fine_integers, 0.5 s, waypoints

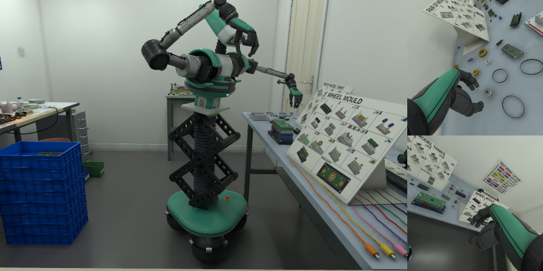R 334 -344 1203, 1 0 -100, 97 26 1, 24, tips 15 27 125, 23 66 126, 6 67 125, -10 40 66, -21 39 59. L 364 632 868, 1 0 -100, -70 71 -1, 36, tips 15 -21 125, 24 -72 125, 6 -72 125, -10 -40 66, -21 -39 59. Base. Camera 743 -1418 1164, -47 84 -26, 87 49 2
33391,-34409,120255,19076,24875,137,2404,1514,2717,12465,2342,6575,12557,597,6668,12503,-989,4021,6585,-2092,3915,5939,36388,63229,86830,-11878,28918,-25,3633,1517,-2100,12456,2368,-7237,12499,613,-7230,12549,-1013,-4018,6618,-2145,-3860,5935,0,0,0

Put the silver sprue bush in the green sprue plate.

33411,-34418,120230,19076,24875,140,2390,1522,2682,12463,2341,6588,12560,593,6588,12509,-993,4025,6562,-2090,3869,5930,36060,61481,82741,-12005,28868,-26,3641,1533,-2107,12457,2377,-7273,12524,609,-7234,12475,-1023,-3961,6628,-2119,-3858,5939,12,4,3
